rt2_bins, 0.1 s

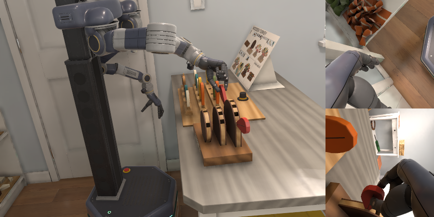R 517 -206 919, 20 -68 -70, 97 21 7, 5, tips 16 31 124, 17 58 126, 7 45 63, -10 43 56, -22 42 51. L 92 360 562, -42 0 -91, -91 0 42, 96, tips 15 12 123, 21 -106 124, 4 -106 125, -13 -107 122, -28 -104 102. Base. Camera 470 -1274 1310, -17 90 -40, 99 13 -11

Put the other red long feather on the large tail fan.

0 127 133 130 128 128 128 208 128 125 128 128 132 127 128 127 130 128 127 129 128 127 130 128 128 128 128 128 128 0 128 128 128 128 128 128 128 128 128 128 128 128 128 128 128 128 128 128
